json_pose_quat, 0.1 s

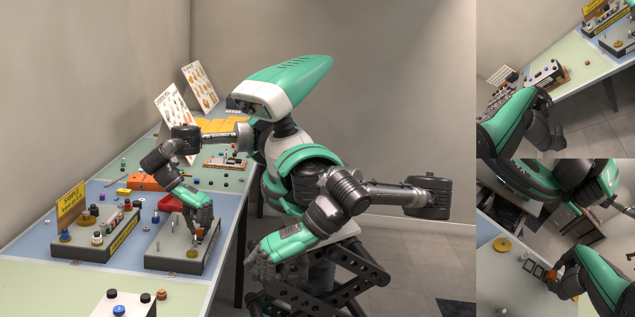R 377 166 67, -6 14 -99, -93 34 11, 7, tips 15 30 124, 16 60 125, 6 45 63, -10 43 56, -22 42 51. L 284 580 167, 1 0 -100, -99 16 -1, 23, tips 16 -20 107, 17 -73 108, 6 -43 74, -10 -40 66, -22 -39 60. Base. Camera 509 1290 663, -19 -93 -33, -98 18 5
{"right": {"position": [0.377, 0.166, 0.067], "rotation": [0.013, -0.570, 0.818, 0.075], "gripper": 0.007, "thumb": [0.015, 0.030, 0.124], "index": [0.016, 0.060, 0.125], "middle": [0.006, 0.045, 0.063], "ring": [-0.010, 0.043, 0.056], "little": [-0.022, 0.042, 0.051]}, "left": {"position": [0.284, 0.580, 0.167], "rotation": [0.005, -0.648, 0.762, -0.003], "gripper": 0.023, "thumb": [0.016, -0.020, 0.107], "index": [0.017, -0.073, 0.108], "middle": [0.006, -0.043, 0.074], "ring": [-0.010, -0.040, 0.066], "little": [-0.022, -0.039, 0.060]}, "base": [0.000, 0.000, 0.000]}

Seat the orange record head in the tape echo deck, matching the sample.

{"right": {"position": [0.377, 0.167, 0.063], "rotation": [0.014, -0.571, 0.817, 0.080], "gripper": 0.000, "thumb": [0.017, 0.044, 0.120], "index": [0.017, 0.048, 0.121], "middle": [0.006, 0.045, 0.064], "ring": [-0.010, 0.044, 0.056]}, "left": {"position": [0.283, 0.580, 0.167], "index": [0.016, -0.074, 0.108], "middle": [0.006, -0.044, 0.074], "little": [-0.021, -0.039, 0.060]}}
